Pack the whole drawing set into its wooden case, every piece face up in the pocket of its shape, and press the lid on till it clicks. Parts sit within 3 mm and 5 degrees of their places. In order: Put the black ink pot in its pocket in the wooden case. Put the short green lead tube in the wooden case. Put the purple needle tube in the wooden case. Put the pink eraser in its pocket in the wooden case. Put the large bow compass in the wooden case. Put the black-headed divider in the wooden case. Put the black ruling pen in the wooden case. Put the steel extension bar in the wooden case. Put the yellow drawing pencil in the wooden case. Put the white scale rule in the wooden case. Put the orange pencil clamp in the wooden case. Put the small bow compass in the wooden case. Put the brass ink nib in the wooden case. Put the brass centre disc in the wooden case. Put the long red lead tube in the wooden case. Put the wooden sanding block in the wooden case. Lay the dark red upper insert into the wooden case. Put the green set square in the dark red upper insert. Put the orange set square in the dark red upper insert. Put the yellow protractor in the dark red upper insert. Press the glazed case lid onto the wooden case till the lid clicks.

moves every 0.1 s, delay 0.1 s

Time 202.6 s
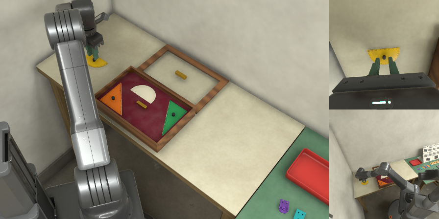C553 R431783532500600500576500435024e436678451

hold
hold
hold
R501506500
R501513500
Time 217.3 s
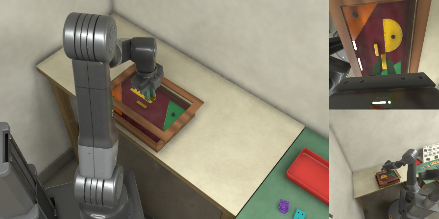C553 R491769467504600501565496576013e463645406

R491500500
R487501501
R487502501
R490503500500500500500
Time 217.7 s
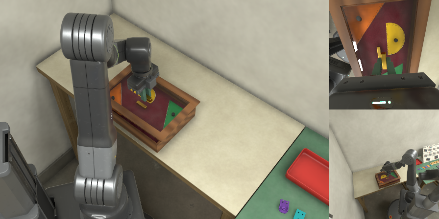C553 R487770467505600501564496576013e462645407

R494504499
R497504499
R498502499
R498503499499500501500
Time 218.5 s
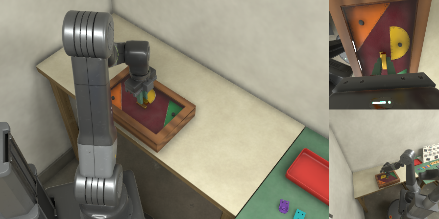C553 R484775467501600500565500576013e462646410

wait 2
R500503499
R500505499
R500507499
R500509499
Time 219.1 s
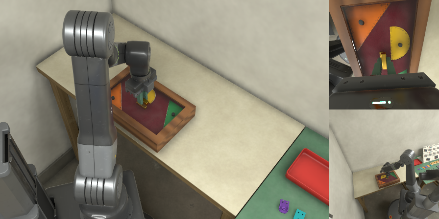C553 R484775467501600500565500576013e462646411

R500509499
R500510499
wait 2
R500506499
R500502499
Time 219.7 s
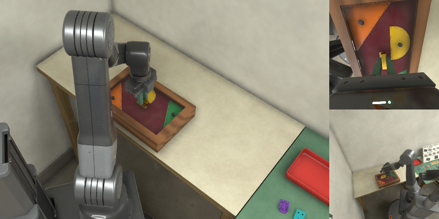C553 R484775467501600500565499576013e462646411

R500499499
R500497499
hold
hold
R500497499500500500517
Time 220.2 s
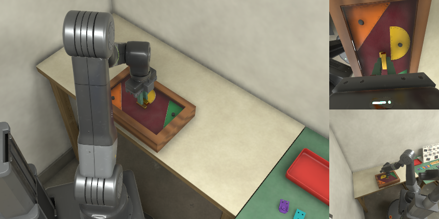C553 R484775467501600500565500576013e462646411

hold
hold
hold
hold
hold
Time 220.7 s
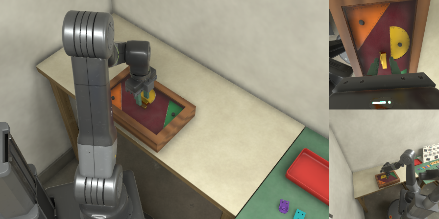C553 R484774467501600500565499576030e462646410

R500496499
R500489499
R500479499
R500467499
R500458499
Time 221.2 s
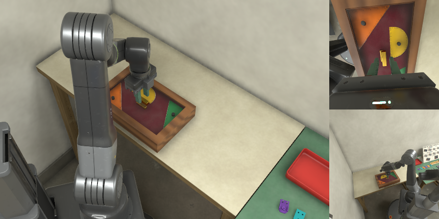C553 R484769467501600500565500576030e461645406

R500454499
R500457499
R501465499
R501475500
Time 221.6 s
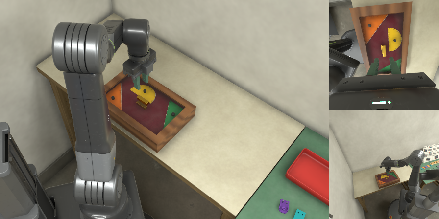C553 R484750467501600500565499576030e460641393

R500484500
R500492499
hold
hold
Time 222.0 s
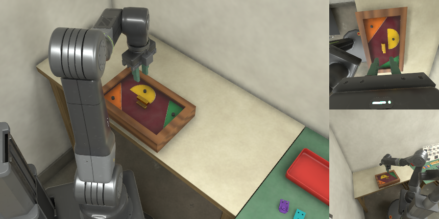C553 R484742467501600500565500576030e460640389

hold
hold
hold
hold
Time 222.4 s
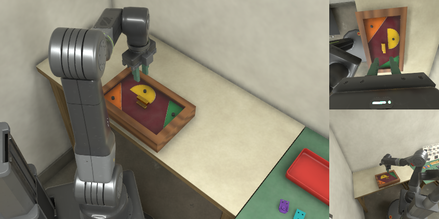C553 R484742467501600500565500576030e460640389

hold
hold
hold
hold
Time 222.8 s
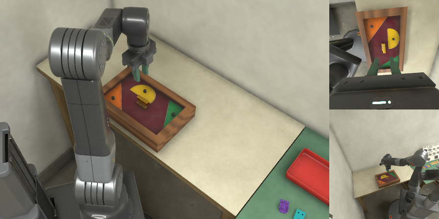C553 R484742467501600500565500576030e460640389

done
